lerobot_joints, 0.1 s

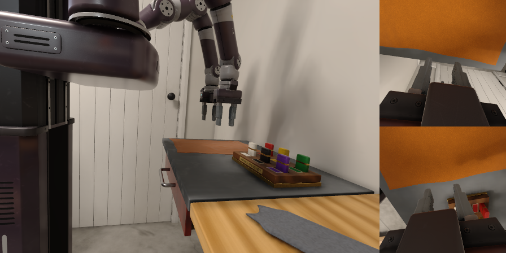R joints -40 48 18 77 -1 37 -47, 419 112 916, 0 -1 -100, 100 -3 0, 40. L joints 20 44 10 105 0 22 -111, 426 322 915, -1 0 -100, -100 3 1, 40. Torso joints 775. Base. Camera 122 -559 978, 23 97 -12, 97 -23 7
{"right_j1.pos": -40.2, "right_j2.pos": 47.9, "right_j3.pos": 18.4, "right_j4.pos": 77.0, "right_j5.pos": -0.7, "right_j6.pos": 36.7, "right_j7.pos": -47.4, "right_grip.pos": 43, "left_j1.pos": 19.8, "left_j2.pos": 43.7, "left_j3.pos": 10.1, "left_j4.pos": 104.9, "left_j5.pos": -0.5, "left_j6.pos": 21.5, "left_j7.pos": -111.1, "left_grip.pos": 42, "t1.pos": 775.5, "forward.pos": 0.0, "left.pos": 0.0, "turn_left.pos": 0.0}

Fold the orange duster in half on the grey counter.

{"right_j1.pos": -39.9, "right_j2.pos": 50.3, "right_j3.pos": 19.1, "right_j4.pos": 75.7, "right_j5.pos": -0.7, "right_j6.pos": 34.9, "right_j7.pos": -47.7, "right_grip.pos": 43, "left_j1.pos": 19.9, "left_j2.pos": 46.4, "left_j3.pos": 11.0, "left_j4.pos": 103.3, "left_j5.pos": -0.5, "left_j6.pos": 19.6, "left_j7.pos": -111.0, "left_grip.pos": 42, "t1.pos": 775.4, "forward.pos": 0.1, "left.pos": 0.0, "turn_left.pos": 0.0}
